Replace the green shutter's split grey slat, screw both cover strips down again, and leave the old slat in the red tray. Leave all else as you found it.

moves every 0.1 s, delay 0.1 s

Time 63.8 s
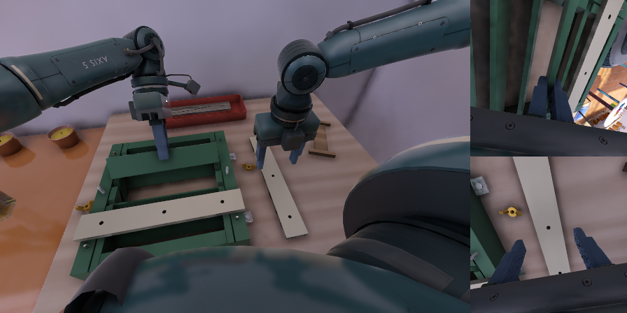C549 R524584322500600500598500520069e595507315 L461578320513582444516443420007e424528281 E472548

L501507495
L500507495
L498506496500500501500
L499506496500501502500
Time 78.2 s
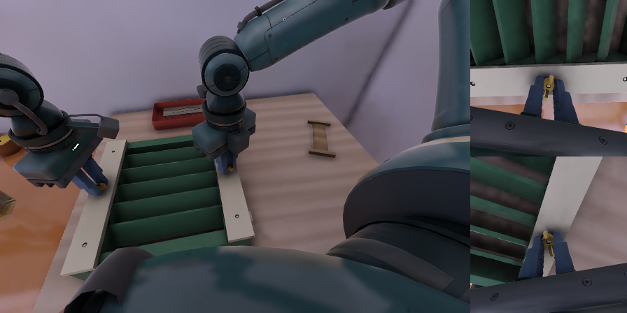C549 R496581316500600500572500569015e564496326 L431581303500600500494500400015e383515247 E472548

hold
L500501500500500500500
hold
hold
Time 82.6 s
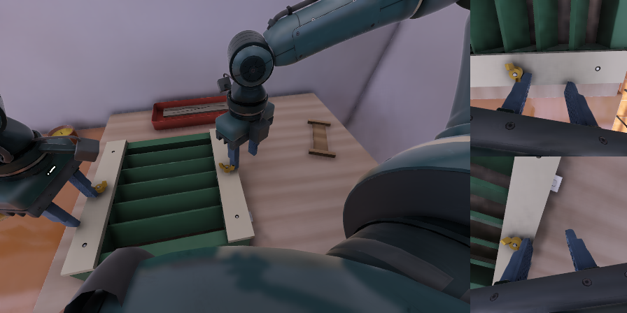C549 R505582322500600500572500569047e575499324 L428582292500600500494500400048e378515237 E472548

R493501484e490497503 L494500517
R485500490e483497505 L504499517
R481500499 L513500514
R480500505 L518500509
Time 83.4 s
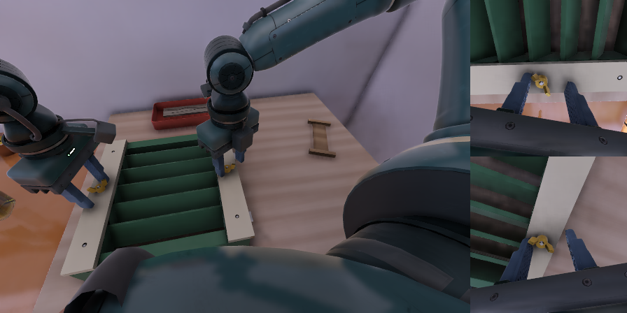C549 R497582317500600500572500569048e566497326 L431582301500600500494500400048e382514245 E472548

R500500502 L502500499
R496500510 L510500496
R494500518 L517501492
R499500519 L514501487
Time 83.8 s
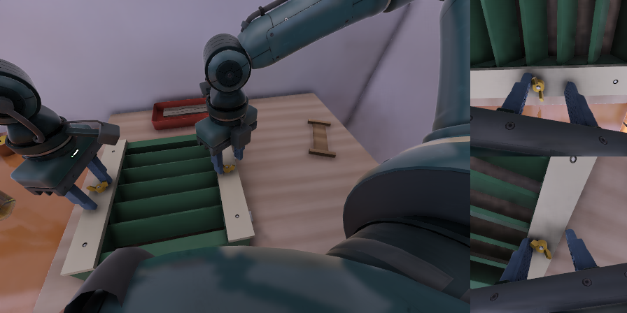C549 R496582320500600500572500569048e565497326 L434582300500600500494500400048e383514245 E472548

R507500517500498500500 L506500483500499500500
R512500511500493500500 L498499483500493500500
R515500505500487500500 L493500486499487500500
R516500497501484500500 L487500492499484500500
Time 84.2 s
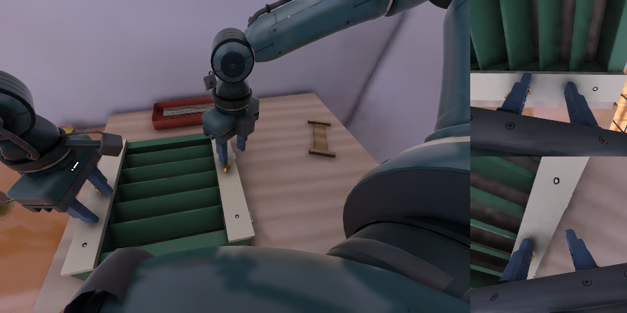C549 R500582326500600500565501576048e570500326 L435582292500600500504500400048e381514242 E472548

R515500491501483500500 L483500497500483500500
R510500487500484499500 L483500502500483500500e496497490
R504500486500484499500 L487500508500484500500
R496501486500483500500e495502503 L494500514500484500500
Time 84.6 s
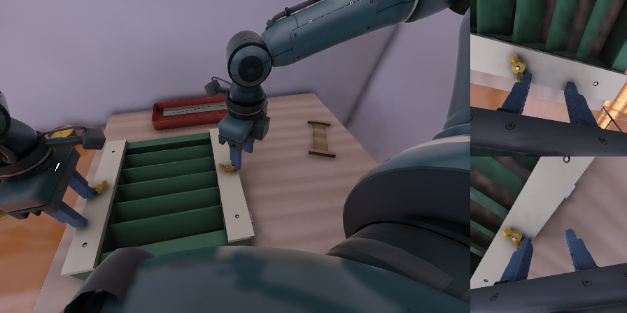C549 R504582323500600500547500588047e575501325 L429582292500600500526500403048e379514238 E472548

R488501488500483500500 L501500517500484500500
R481501492499484500500 L509500518500483500500
R476500498499484500500 L516501517500484500500
R474500506500484500500 L524501513500484500500
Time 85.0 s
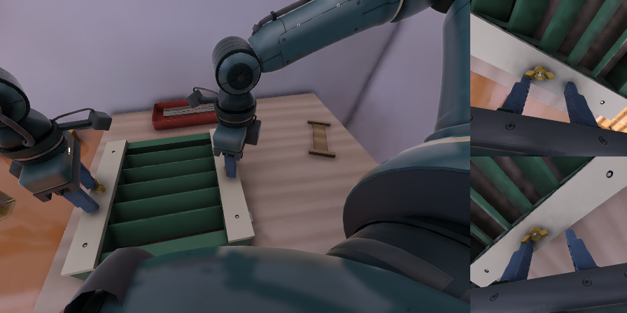C549 R499582318500600500523500597047e570501327 L430582299500600499549499413048e382513243 E472548

R475500511500485500500 L525500509501485500500
R494501498500491500500 L502500505501491500500
R513501483 L479501503500497500500
R514500484 L479501501
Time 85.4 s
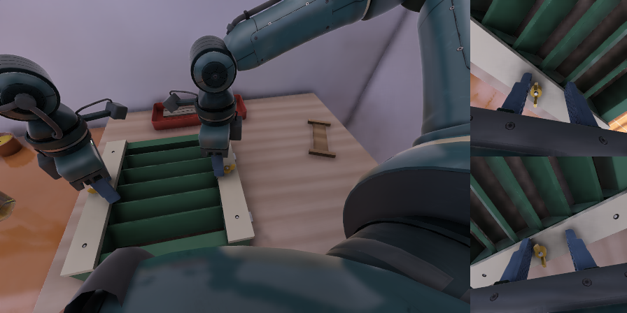C549 R493583318500600500506500600048e561500328 L435582303500600500564500423048e386512249 E472548

hold
R501500500
R500500501500500500460 L500500500500501500460
R500500500500500500460 L500500500500500500460
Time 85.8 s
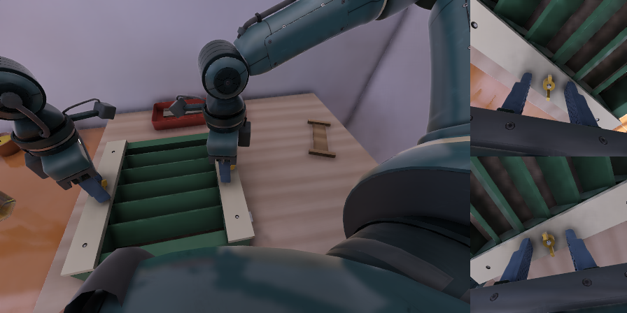C549 R495583316500600500506500600042e564500328 L431582303500600500563500423042e384513246 E472548

R500500500500500500460 L500500500500500500460
R500500500500500500467 L500500500500500500466
hold
hold
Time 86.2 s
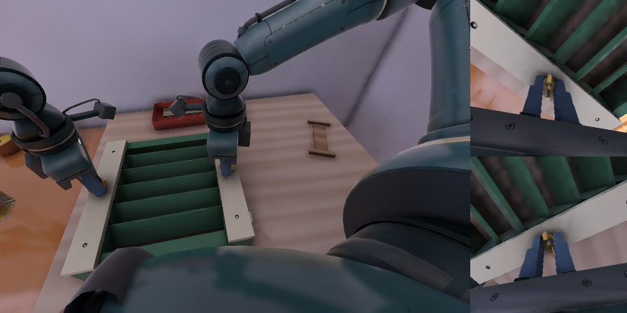C549 R495583316500600500506500600015e564500328 L431583303500600500563500423015e384513246 E472548

R500500500500504500500e502503501 L500500500500504500500
R500500500500523500500e500498499 L500500500500523500500
R500500500500544500500 L500500500500544500500
R500500500500554500500 L500500500501554500500e499503500
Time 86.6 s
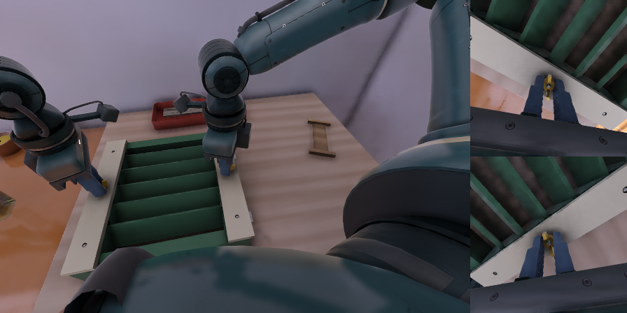C549 R495582316500600500529500596014e564500327 L431582303500600500543500410014e384513246 E472548

R500500500500555501500 L500500500501555500500
R500500500500555501500e500497498 L500500500500555500500
R500500500500556500500e500501501 L500500500500556500500
R500500500499556500500e500500500 L500500500500556500500
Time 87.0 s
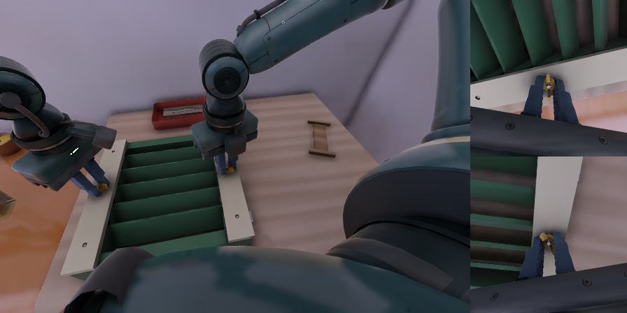C549 R496582316500600500594500534015e563496325 L431582303500600500454500411015e383516246 E472548

R500500500500552501500e502503502 L500500500500552500500
R500500500500534501500 L500500500500534500500
R500500500500514500500
R500500500500505500500
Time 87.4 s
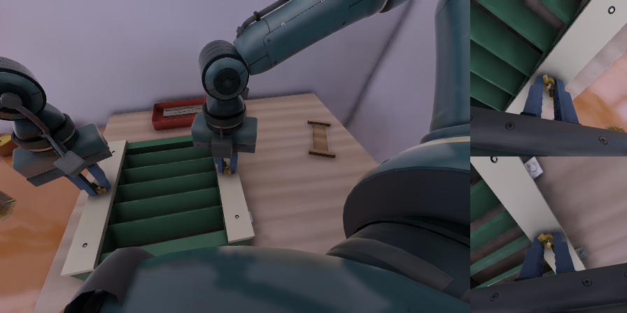C549 R496583316500600500599500487015e563497326 L431583303500600500418500443015e382518247 E472548

hold
R500500500500502500529 L500500500500503500529
hold
hold
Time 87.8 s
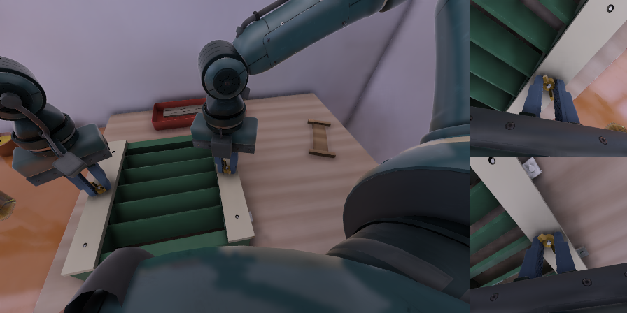C549 R496583316500600500599500486021e563496326 L431583303500600500417500444021e382518247 E472548

hold
hold
hold
R500499500500500500526 L500499500500500500526
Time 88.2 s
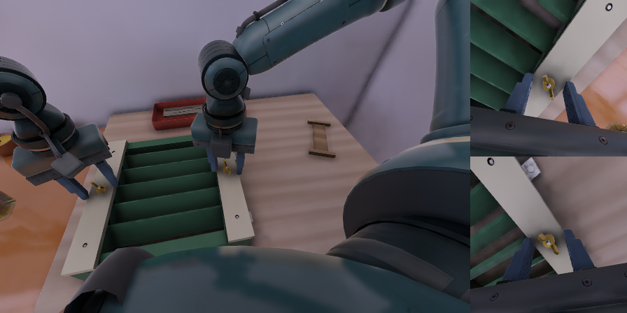C549 R496583316500600500599500485044e563496326 L431583303500600500417500445044e382518247 E472548

R500492500 L500492500
R501482500 L499482500
R504470501 L496470499
R508461502500500500524e522493488 L492460498500500500524
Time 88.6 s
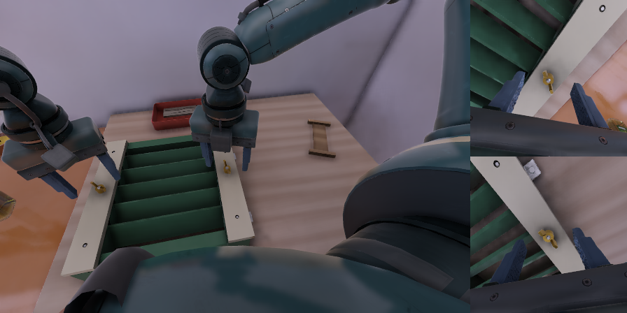C549 R496575316500600500599500485070e566494323 L430575303500600500417500445070e382515245 E472548

R514455502e527495486 L487454497
R518454503e528495485 L483454497
R516462503e522496488 L485462497
R511473502 L489473498
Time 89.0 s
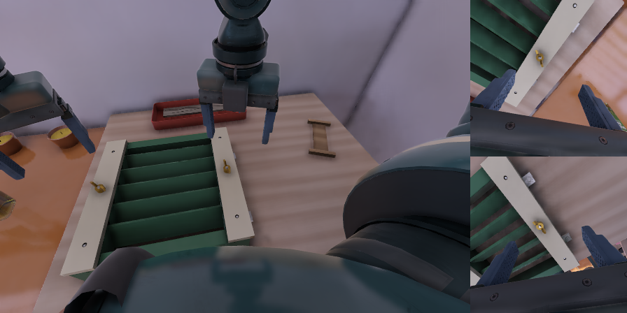C549 R502558317500600501599501485090e575492319 L424558302501600500417500445090e382510241 E472548

R506486501 L494486499
L497496500
hold
hold
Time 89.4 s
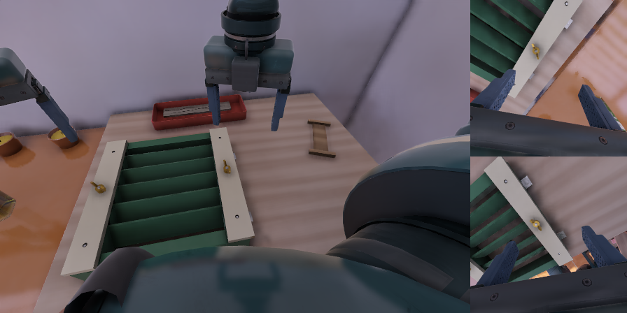C549 R504553318500600500599500485090e579491316 L422552301501600500417500445090e382508239 E472548

hold
hold
hold
hold
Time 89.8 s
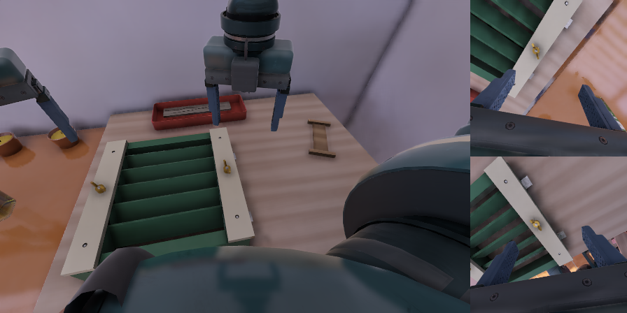C549 R504553318500600500599500485090e579491316 L422552301500600500417500445090e382508239 E472548

hold
hold
hold
hold
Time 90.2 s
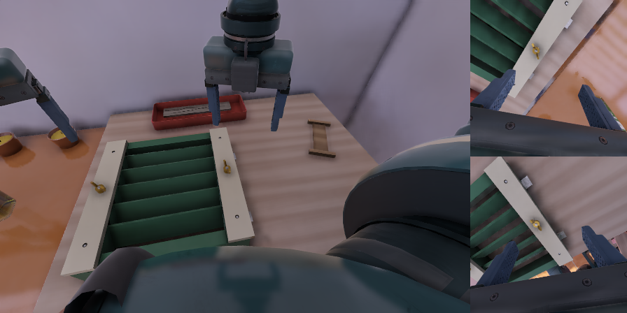C549 R504553318500600500599500485090e579491316 L422553301500600500417500445090e382508239 E472548

done
